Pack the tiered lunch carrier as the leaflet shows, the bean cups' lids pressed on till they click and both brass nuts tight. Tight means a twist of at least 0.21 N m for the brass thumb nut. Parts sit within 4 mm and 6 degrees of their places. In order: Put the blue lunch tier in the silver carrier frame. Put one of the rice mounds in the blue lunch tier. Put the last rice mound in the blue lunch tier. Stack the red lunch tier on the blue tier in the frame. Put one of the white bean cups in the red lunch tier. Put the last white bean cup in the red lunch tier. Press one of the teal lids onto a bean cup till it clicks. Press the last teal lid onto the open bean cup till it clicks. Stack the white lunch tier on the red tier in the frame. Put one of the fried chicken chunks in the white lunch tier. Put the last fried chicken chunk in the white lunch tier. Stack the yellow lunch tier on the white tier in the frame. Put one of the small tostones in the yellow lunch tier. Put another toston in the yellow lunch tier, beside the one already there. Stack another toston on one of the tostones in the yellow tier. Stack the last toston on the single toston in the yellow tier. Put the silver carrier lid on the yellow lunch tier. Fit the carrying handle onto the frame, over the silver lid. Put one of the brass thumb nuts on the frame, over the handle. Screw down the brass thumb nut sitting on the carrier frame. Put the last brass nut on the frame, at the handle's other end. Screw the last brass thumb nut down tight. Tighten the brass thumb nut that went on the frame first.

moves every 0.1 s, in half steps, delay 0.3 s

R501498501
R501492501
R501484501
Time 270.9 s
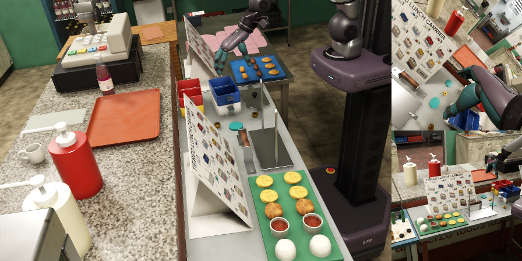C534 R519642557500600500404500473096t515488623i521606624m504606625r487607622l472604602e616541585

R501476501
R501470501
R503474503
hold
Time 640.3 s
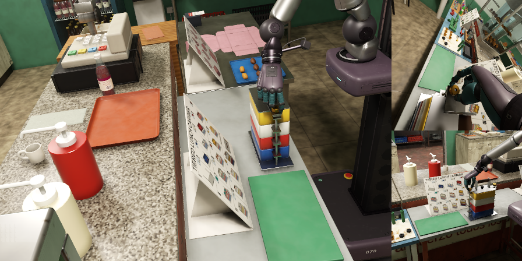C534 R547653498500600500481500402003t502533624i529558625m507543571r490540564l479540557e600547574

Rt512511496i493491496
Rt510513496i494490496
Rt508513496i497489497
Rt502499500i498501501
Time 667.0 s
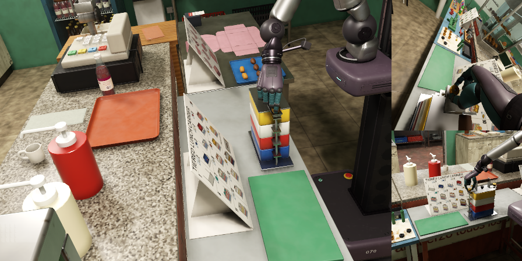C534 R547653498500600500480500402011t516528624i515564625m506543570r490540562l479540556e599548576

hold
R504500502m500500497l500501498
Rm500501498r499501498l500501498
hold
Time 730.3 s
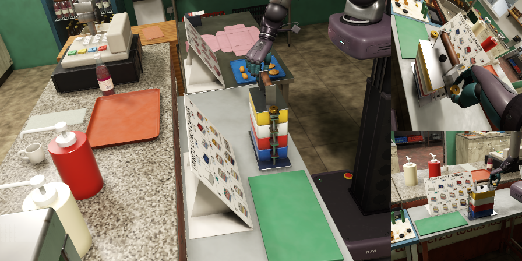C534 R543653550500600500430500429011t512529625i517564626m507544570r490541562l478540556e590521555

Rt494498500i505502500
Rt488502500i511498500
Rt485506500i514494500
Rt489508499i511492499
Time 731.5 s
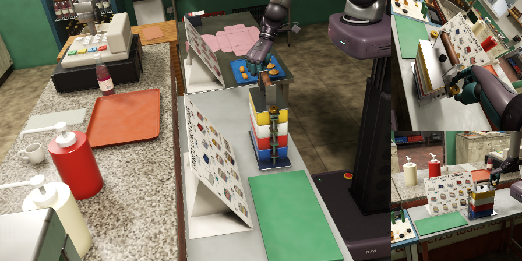C534 R543653551500600500429500429003t502534624i528559626m507544570r490541562l478540556e590521555

Rt514512496
Rt514514496i494487495
Rt513515495
Rt512516495i497485495
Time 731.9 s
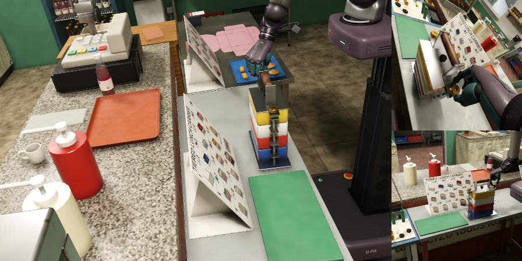C534 R543653550500600500430500429007t505531624i524561626m507544570r490541562l478540556e590521555

Rt506499500i497501500
Rt504497500i498504500
Rt502496500i499505500
Rt497497500i503503500
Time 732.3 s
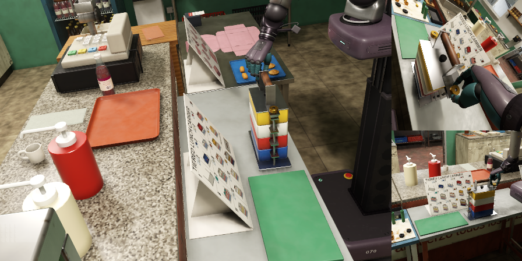C534 R543653550500600500430500429010t511529624i517564626m507544570r490541562l478540556e590521555

Rt491500500i509500500
Rt486504500i513495500
Rt486507500i512493500
Rt493509499i506492499
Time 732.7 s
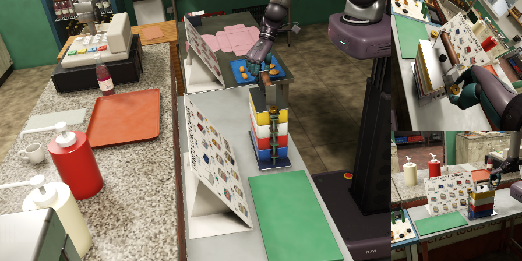C534 R543653551500600500429500429017t514525625i516569626m507544570r490541562l478540556e590521555

Rt503512499i498489498
Rt510514498i493486496
Rt512514498i493486496
Rt513509499i494489496
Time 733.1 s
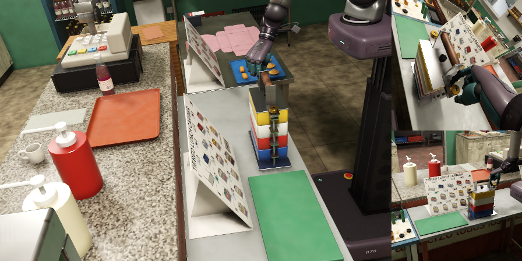C534 R543653551500600500429500429008t499531625i531562626m507544570r490541562l478540556e590521555

Rt513509499
Rt514509498i494489495
Rt514510497i493489495
Rt515511496
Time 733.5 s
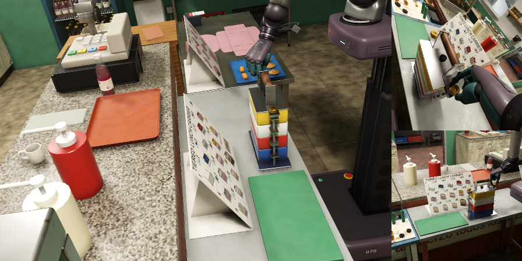C534 R543653551500600500429500429002t502535624i528558626m507544570r490541562l478540556e590521555

Rt515513496i494488495
Ri495487495
Rt513515495
Rt512516495
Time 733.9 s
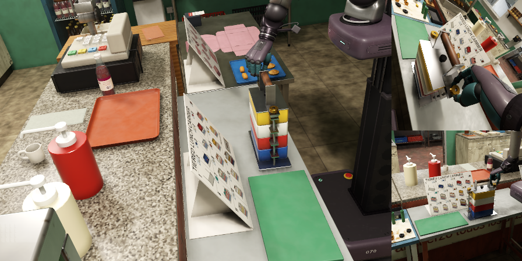C534 R543653550500600500430500429007t505531624i523561626m507544570r490541562l478540556e590521555

Rt507511497i500490497
Rt505501499i499500499
Rt504495500i499505500
hold
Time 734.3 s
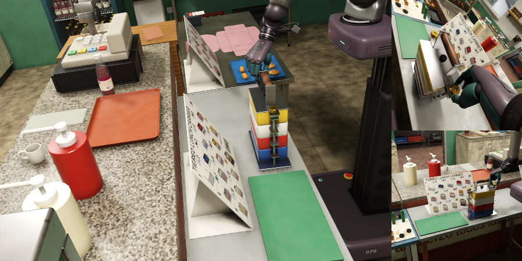C534 R543653550500600500430500429010t511529624i516564626m507544570r490541562l478540556e590521555

hold
hold
hold
hold
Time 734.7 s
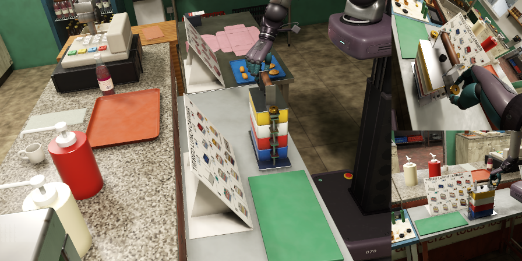C534 R543653551500600500429500429016t515525624i515568626m507544570r490541562l478540556e590521555

Rm500500502r500500502l500500501
Rm499500502l501499503
Rm499500502r500500502
Rt500505500i500493499m500499502r500499502
R500498503m500499502l500500501
R500496503499500501500i500494500
R501498504t500501500i500498500
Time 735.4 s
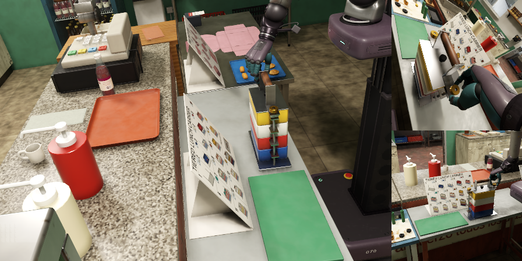C534 R543653550500600500429500429018t515524624i515569626m506544573r490541565l479539559e590521555

R501498504t500508498i501491497m500500499r500500499l500500499
Rt501517495i503483494m500500497r500500497l501500497
Rt502521493i504479492
Rm500500497r500500497l501501497
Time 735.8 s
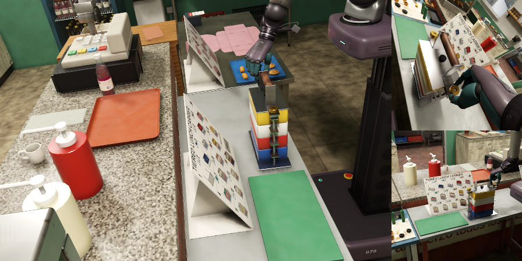C534 R543653550500600500429500429013t515527625i515565626m506543574r490540566l478539560e590521555

Ri503479492m500500497r500500497l501500498
Rt501520494m500500497l500500498
Rm500500497r500500497l500500498
hold
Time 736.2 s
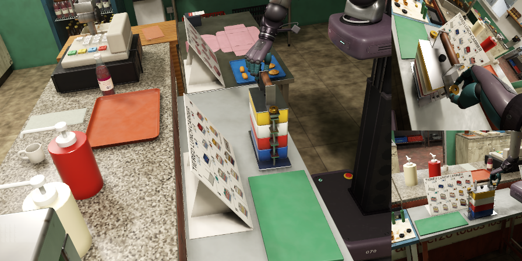C534 R543653551500600500429500429010t516529624i517564625m506543571r490540562l479540556e589521555

Rm500500497r500501497l500501498
hold
Rt502520493m500500497l500501498
Rm500501498r499501499
hold
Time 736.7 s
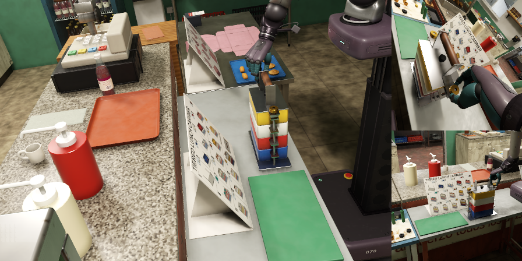C534 R543653551500600500429500429010t516529624i516564625m506544567r490540559l479540553e589521555

hold
Rt502520494m500501499r500501499l500501499
hold
R501498501500508500500
R501498501500514500500
R501498501500520500500
R503498503500522500500
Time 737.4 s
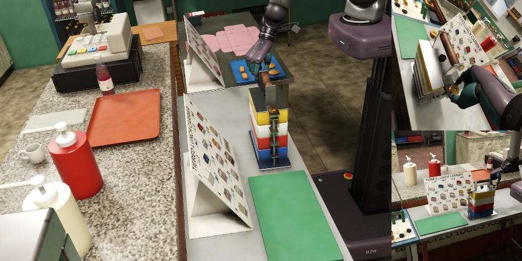C534 R543653551500600500429500429011t516529624i516564625m506545563r490542556l478542551e589521555

R503498503500524500500
R503498503500524500500t504521493i502480493r500501500
R501498504500524500500
R501498504500524500500
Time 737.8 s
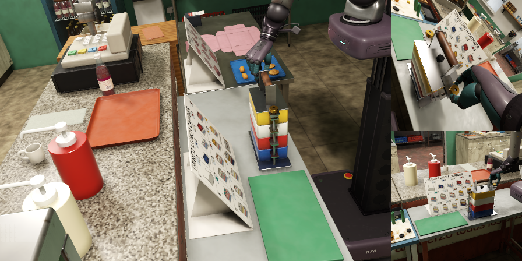C534 R543653551500600500423500436011t514528624i517563625m506545563r490542556l478542551e591521554

R501498504500524500500t506521494
R501498504500526500500
R501498504500524500500
R501498504500524500500t506521493
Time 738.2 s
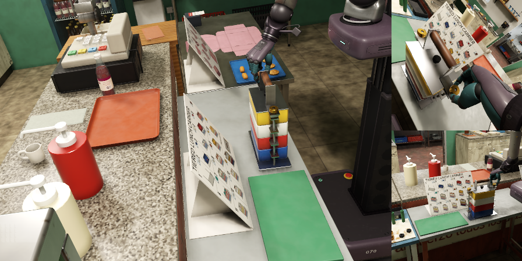C534 R543653550500600500416500446011t513528624i516564625m506545563r490543556l478542551e592520552

R501498504500520500500
R503498503500516500500
R503498503500512500500
R503498503500510500500
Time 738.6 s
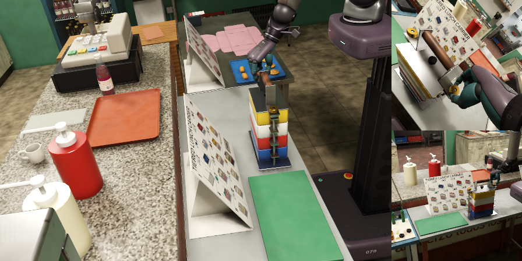C534 R543653551500600500409500458011t514528624i516564625m506545563r490543556l478542551e594520550

R503498503500508500500t507521493
R503498503499508501500
R501498504499508501500
R503500503500508500500
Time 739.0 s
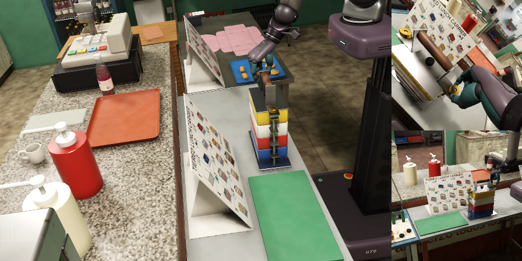C534 R543653551500600500406500465011t514528624i516564625m506545563r490543556l478542551e596520548

R503500503500508500500
R503498503500508500500
R503498503500510500500
R503498503500510500500
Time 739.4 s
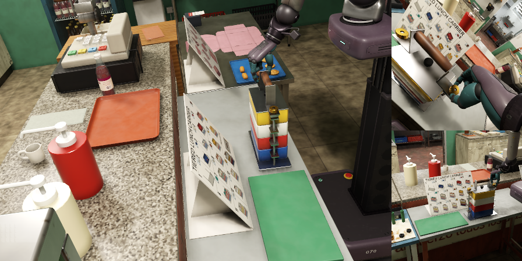C534 R543653551500600499405500468011t515528624i516564625m506545563r490543556l478542551e596520546

R503498503500514500500e514506474
R503498503500516500500
R503498503501514501500
hold
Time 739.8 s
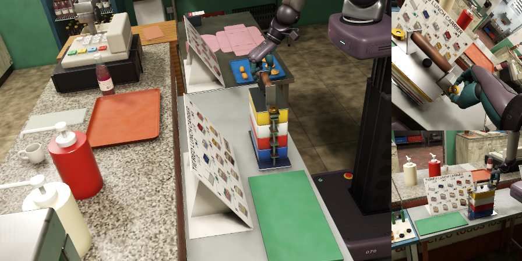C534 R543653551500600499404500473011t515529624i516564625m506545563r490543556l478542551e597520545

hold
hold
R501498504500502500500t507521493
hold
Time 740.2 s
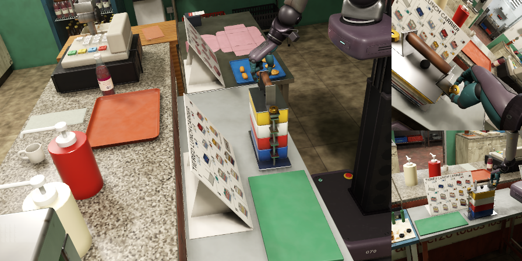C534 R543653551500600500402500480011t515529624i516564625m506545563r490543556l478542551e599521541

R501498501500504500500
R501498501500510500500
R501498501500514500500e513508475
R501498501500516500500
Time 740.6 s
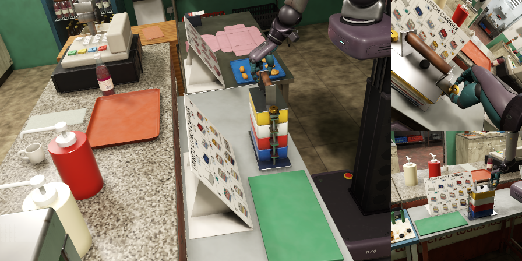C534 R543653551500600500402500480011t516529624i516564625m506545563r490543556l478542551e599521541

R501498501500516500500e517512466
R501498501499518501500
R500498503499516501500
hold
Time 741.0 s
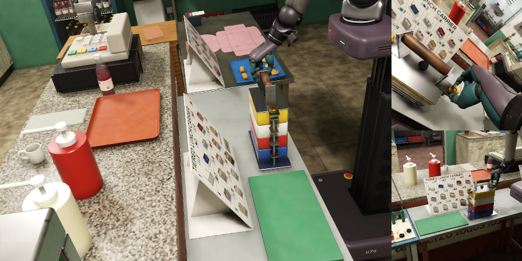C534 R543653551500600500401500486011t516528624i516564625m506545563r490543556l478542551e601522538

hold
R501498501500502500500
hold
Rt508522493
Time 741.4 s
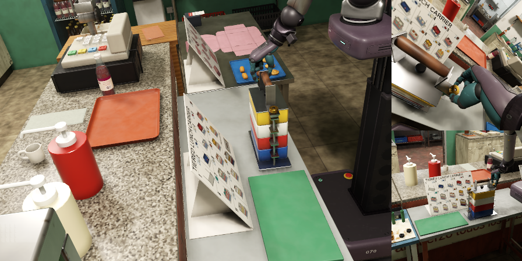C534 R543653551500600500400500494011t515528624i516564625m506545563r490543556l478542551e603523534

Rt506516495i501485495
Rt502506499i500495499e506504492
Rt500499500i500501500
R501498504t501497500i501503500e508508485
Rt501496500i501505500e507508483
Rt501494500i500507500m500499505r500499502l500498504
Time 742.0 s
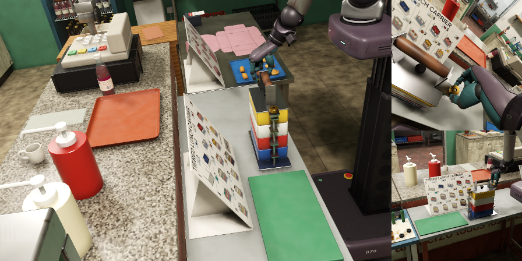C534 R542653551500600500400500494012t515527624i516564625m506545563r490543556l478542551e603523534

R503498503t500496500i499505500m500498507r500498506l500499503e506506486
Rt500499500m500498507r500499504l501498506
Rm500500506l501500503
Rm500500504r500500502l500500503
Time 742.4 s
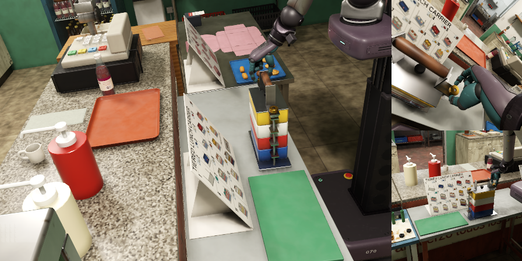C534 R542653551500600500400500495019t515523624i517569626m506545564r490542557l478541551e604525531

Rm500500503l500500502
Rm500500502r500500502
Rr500500502
R501498501500492500500r500500502l500500501
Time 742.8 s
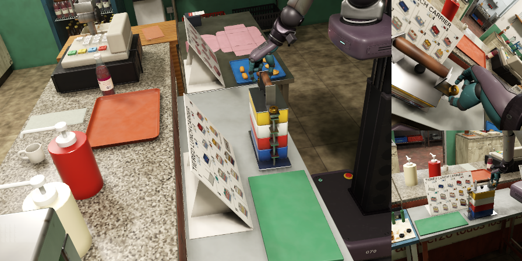C534 R542653551500600500400500495021t515522624i516572625m506543572r490541561l478540557e605525530

R501500501500480500500r500500502e486502505
R501500501500468500500
R503500503500460500500r500499501l501499501
R503500503500458500500r500499501
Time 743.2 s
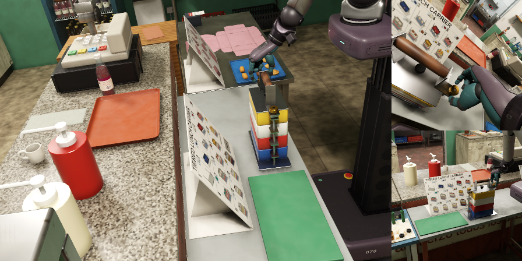C534 R542653551500600500400500493021t515522624i516572625m506543574r490541564l478540559e605525530

R503500503500456500500
R504500502500456500500
R504500502499456499500
R503498503497456500500
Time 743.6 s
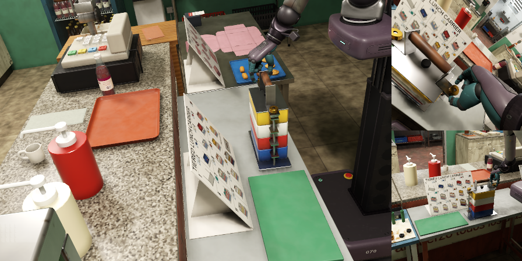C534 R542653551500600500404500472021t515522624i516572625m506543574r490540566l479539560e601525533

R503498503497456500500
R503498503499456501500
R503500503500458500500
R503498503500464500500t500505500i500495500
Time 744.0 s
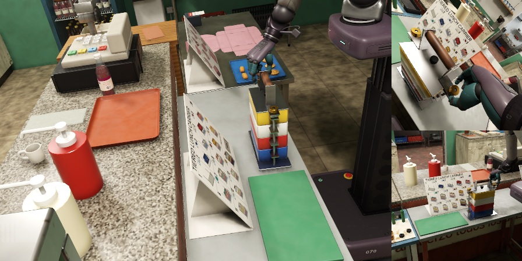C534 R542653550500600500414500449021t515522624i516572625m506543574r490540566l479539560e596525537

hold
R501496501t500505500i500495500
R501498501t500504500i500495500
Rt500499500i500495500
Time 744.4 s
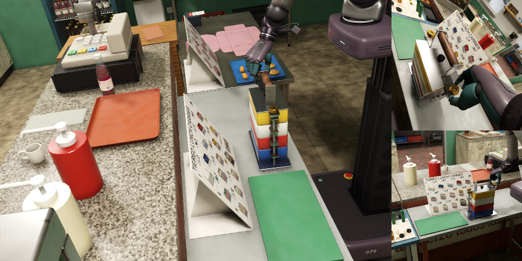C534 R543653551500600500427500431017t515524624i516570626m506543574r490540566l479539560e592526539

R501498501t500501500i500498500
Rt501510498i501492498m500500499r500500499l500500499
Rt501519495i502485495m500500497r500500497l500500497
Rt502523492i503480492l501500497
Rt502522493m500500497r500500497
Rt503523493i503479493m500500497r500500497l501501497
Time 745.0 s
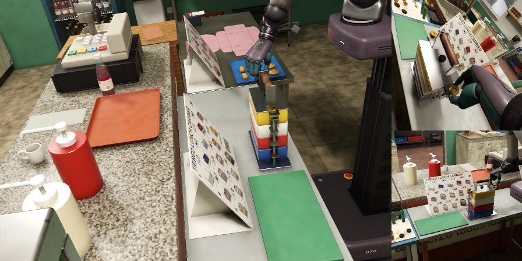C534 R542653550500600500429500429013t515526625i516565626m506543574r490540566l479539560e591527540

Rt503522493m500500497
Rm500500497r500500497l500500498
R501500501m500500497r500500497l500500498
hold
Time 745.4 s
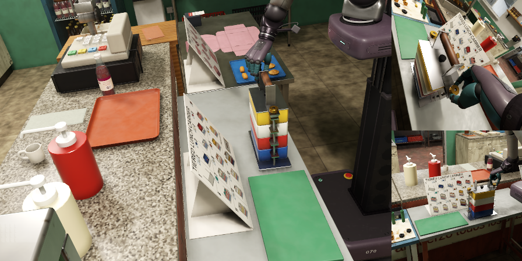C534 R543653551500600500429500429011t515528624i516564625m507543570r490540561l479539555e591527540

Rm500500497r500501498l500501498
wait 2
R503498503t504522493m500501498r499501499l500501499
hold
R503498503500506500500
R503500503500514500500t504523493r500501499l500501499
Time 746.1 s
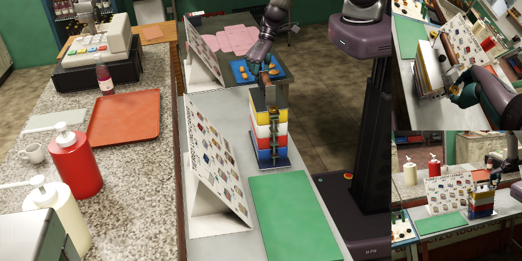C534 R542653550500600500429500429011t515528624i516564626m507544564r490541557l479541552e591527540

R503500503500520500500
R503500503500524500500
R503500503500524500500
R504500504500524500500
R504500504500524500500
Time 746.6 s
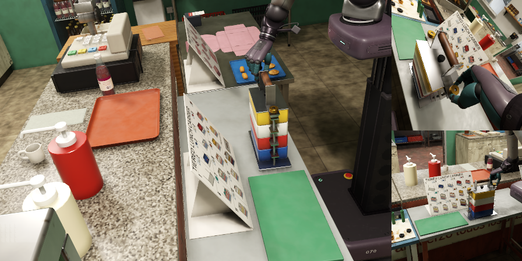C534 R543653551500600500426500433011t514528624i516564626m507545563r490542556l478542551e592526540

R503500506500526500500t508523493r500501500
R501500504500526500500
R501500504500524500500
R503500503500524500500
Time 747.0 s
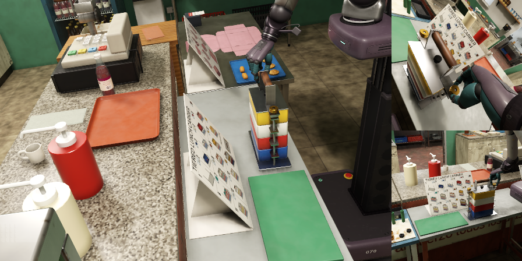C534 R543653550500600499418500443011t512528624i517564626m507545563r490542556l478542551e594526538

R503500503500524500500
R501500504500526500500
R501500504500524500500t509523493
R501500504500520500500
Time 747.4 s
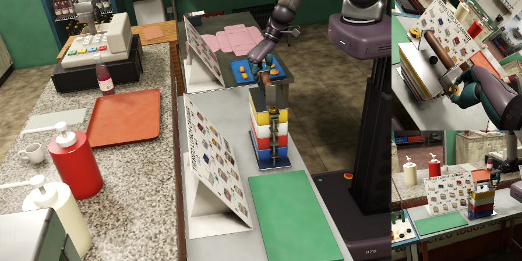C534 R543653551500600499411500455011t513528624i517564626m507545563r490543556l478542551e596525537

R503500503500514500500
R503500503500512500500
R504498499500510500500
R504498499500508500500
